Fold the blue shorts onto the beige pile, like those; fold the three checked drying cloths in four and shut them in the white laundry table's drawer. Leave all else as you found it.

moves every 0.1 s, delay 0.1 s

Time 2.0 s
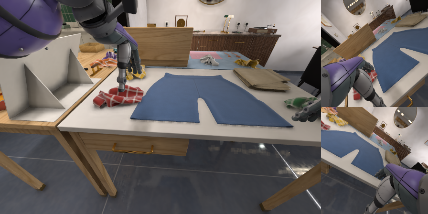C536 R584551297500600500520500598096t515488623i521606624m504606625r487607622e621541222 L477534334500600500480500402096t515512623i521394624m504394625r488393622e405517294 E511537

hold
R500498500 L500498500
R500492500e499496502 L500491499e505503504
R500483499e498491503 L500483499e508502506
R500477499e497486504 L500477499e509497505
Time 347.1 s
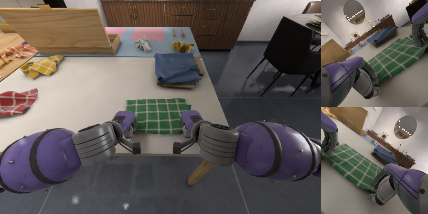C550 R521604312496599514493486599026t515527624i521568625m504567625r488568621e600566269 L472605312504599514493514401027t514474624i521432625m504432625r487432622e396573259 E500550

R502486504488491499500t500498500i500501500m500502500r500502500 L498486504488509502500t501503500i500497500m500497500r500497500
R504485507490488498500t500494500i500505500m500505500r500505500 L496485508490512502500t500505500i500495500m500495500r500495500
R507485512494486498500 L494485512494514502500
R509488518497486498500 L490488518497514501500r500498500
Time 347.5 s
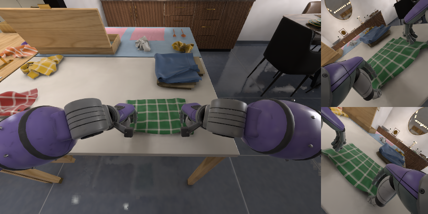C550 R522599314497600499479501598035t515522624i521572625m504572625r487573621e602558272 L471599314502600499479500402036t515479624i521427625m504428625r487427622e394566265 E500550

R512490522499487498500 L488490522499513501500
R513492524500489499500 L487493523499511502500
R514493524500490499500t500498500i500502500m500502500r500502500 L487493524500510502500t500502500i500499500m500498500r500498500
R514493523500490499500 L486493524500510501500
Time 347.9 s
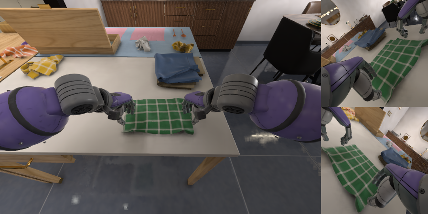C550 R527595323500600497462503592039t515520624i521574625m504574625r487574621e606552271 L466595323499600496462496407039t515480624i521426625m504426625r487426622e391560266 E500550

R515492522500490499500 L484492522500510500500
R516492521500490500500 L483491521501510500500
R518491520501491501500 L482491520502509500500
R519491519502491501500 L481491519502509499500
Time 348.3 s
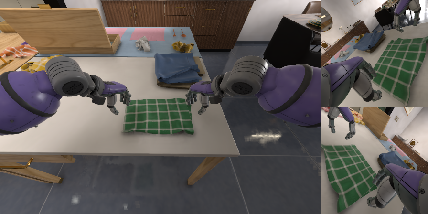C549 R534592332501600497449504586043t515518624i521576625m504576626r487576621e608548271 L459592332498600497449497414042t515482624i521425625m504424625r487424622e390555266 E500550

R520491518503491501500t500498500i500502500m500502500r500502500 L481491518502509498500t500502500i500498500m500498500r500498500
R520491517503492502500e506490495 L480491517502508498500
R522492516503493502500 L478491516503507498500
R520493514502494502500 L481493513503506498500
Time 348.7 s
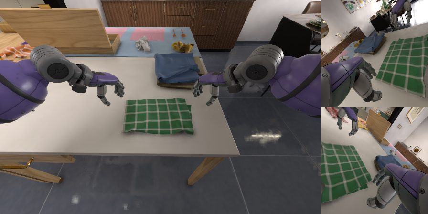C550 R543588340499600501438499578046t515517624i521577625m504577626r487578621e611544268 L450588340501600501438501421046t515483624i521423625m504423625r487422622e387552265 E500550

R517494512502495502500 L483494511503505498500i500499500
R513495509502496502500 L487496509502504498500
R510497505502497501500 L490497506501503499500
R505499502 L495498503
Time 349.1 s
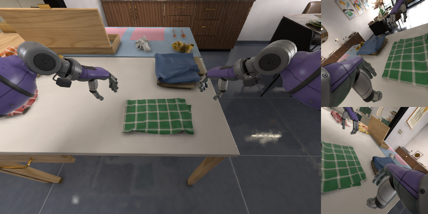C550 R548586344496600503433495574046t515516624i521577625m504578626r487578621e612543267 L445586344503600504434505425046t515484624i521422625m504422625r487422622e386551264 E500550

L498499501
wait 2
R500500500
hold
R499500500500499500500 L504500499500502500500
R498501500500497501500 L509500498500504500500
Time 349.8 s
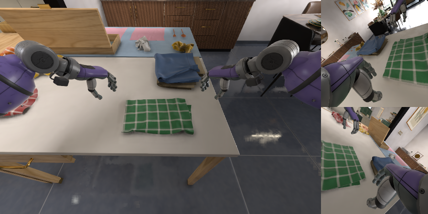C550 R549586344497600504433495574046t515516624i521577625m504578626r487578621e612543266 L444586344503600504433505426046t515484624i521422625m504422625r487422622e386550264 E500550

R497501501501494501500 L514501496499506501500e504499507
R496502501501492501500 L518501495498507502500
R494502501501490501500 L523501494498509502500
R493504501501489502500 L527501494498511502500
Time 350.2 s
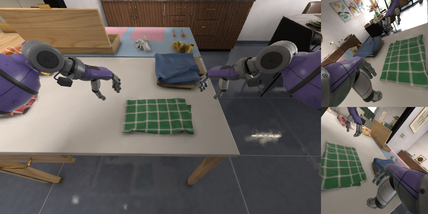C549 R548586345495600505428493569046t515516624i521577625m504578626r487578621e612543267 L449586343502600502428503431046t515484624i521422625m504422625r487422622e388550267 E500550

R493504501501489502500 L527502493499511502500
R493504501501489502500 L527502493499511502500
R492504501502489502500 L527503492498511502500
R492505501502490502500 L527503492498511502500
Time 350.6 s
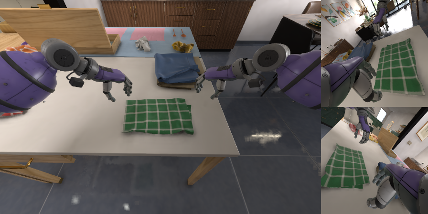C550 R545588345492600505418490556046t515516624i521577625m504578626r487578621e609545269 L460587340499600500418500443046t515484624i521422625m504422625r487422622e393552272 E500550

R492506501501490502500 L528504492498511502500
R493506501501490502500 L527504493499510503500
R492506500501490502500 L527504492499510503500
R491506500501490502500 L527504492499510503500
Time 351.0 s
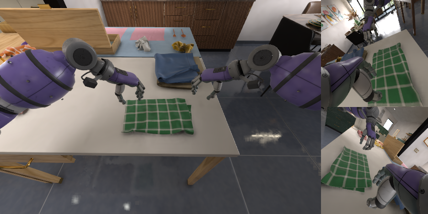C550 R541590346488599506411487543046t515516624i521577625m504578626r487578621e607548272 L471588337496600498410495456046t515484624i521422625m504422625r487422622e399554279 E500550

R491506501501490502500 L527504492499510502500
R491506501501490502500 L527505491499509502500e517500514
R491506500500490502500 L528505491499509503500
R491507500500491503500e492503507 L527506491499509503500
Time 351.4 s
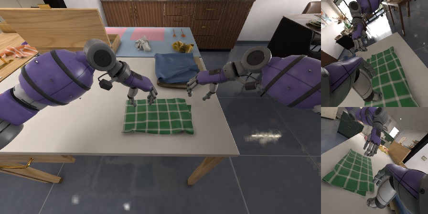C549 R537592346484599505406483529046t515516624i521577625m504578626r487578621e603551275 L482590333492600498405491470046t515484624i521422625m504422625r487422622e407555284 E500550

R490507500501491503500 L527507491499509503500
R490508501501492502500 L526508491499509503500
R490509500500492502500 L526509491499509503500
R490509500500492503500 L525510491500508503500
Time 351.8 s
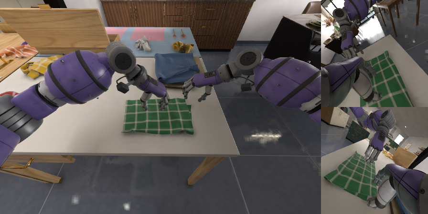C549 R533595346480598504404480517046t515516624i521577625m504578626r487578621e600553278 L493593329487599497403486482046t515484624i521422625m504422625r487422622e415556290 E500550

R490510500500492503500 L525511491500507503500
R490510500500493502500 L525512490500507503500
R491509500500494502500 L522511492500507502500
R492507500500495502500 L518509493500506502500
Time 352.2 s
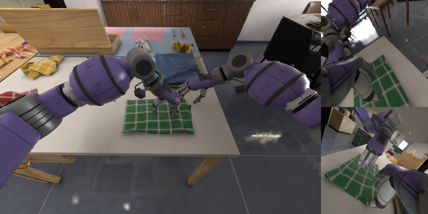C550 R529599346476597501403476506046t515516624i521577625m504578626r487578621e595556281 L503597326482598499402482493046t515484624i521422625m504422625r487422622e425558293 E500550

R494506500501496501500 L513507494500504502500
R495504500500497501500 L510505496
R498503500 L505503498500501500500
hold
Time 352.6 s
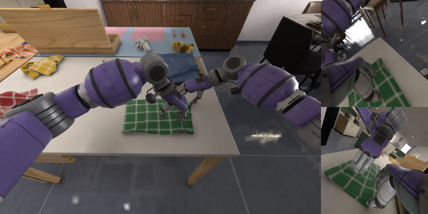C550 R526602346474597500403474500046t515516624i521577625m504578626r487578621e592558282 L509600323479598500402479499046t515484624i521422625m504422625r487422622e430559295 E500550

hold
hold
R499501500 L500501500
R499502500 L501502500
R499503500 L501504500
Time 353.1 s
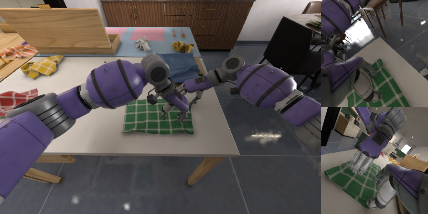C550 R526602346474597500403474500046t515516624i521577625m504578626r487578621e591558283 L510601323479598500402479500046t515484624i521422625m504422625r487422622e431559295 E500550

R500504500 L501506500
R500506500 L501507500
R499506500 L501507500
R499506500 L501507500
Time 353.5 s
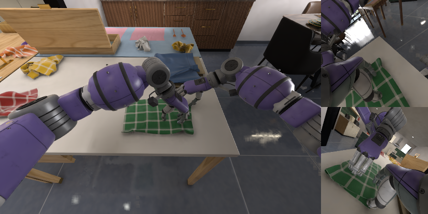C550 R526604346474597499403474500046t515516624i521577625m504578626r487578621e591559283 L510603323479598500402479500046t515484624i521422625m504422625r487422622e431560294 E500550

R499505500 L501506500
R500504500 L500505500
R500503500 L500503500
Rt500499500
